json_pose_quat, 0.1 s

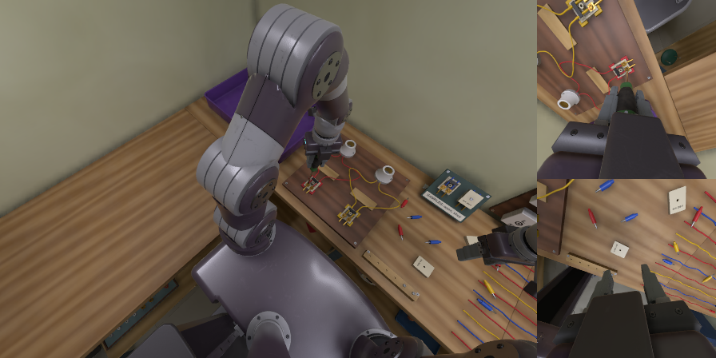R 422 -250 172, 1 -1 -100, 59 -81 1, 52. L 360 215 164, 0 0 -100, -76 65 0, 31. Base. Camera -12 46 749, 34 34 -88, 71 -70 0
{"right": {"position": [0.422, -0.250, 0.172], "rotation": [0.004, 0.951, 0.308, 0.003], "gripper": 0.052}, "left": {"position": [0.360, 0.215, 0.164], "rotation": [0.001, -0.420, 0.908, 0.001], "gripper": 0.031}, "base": [0.000, 0.000, 0.000]}

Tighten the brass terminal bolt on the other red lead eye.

{"right": {"position": [0.422, -0.249, 0.172]}, "left": {"position": [0.359, 0.215, 0.165], "rotation": [0.000, -0.630, 0.776, 0.002], "gripper": 0.021}}
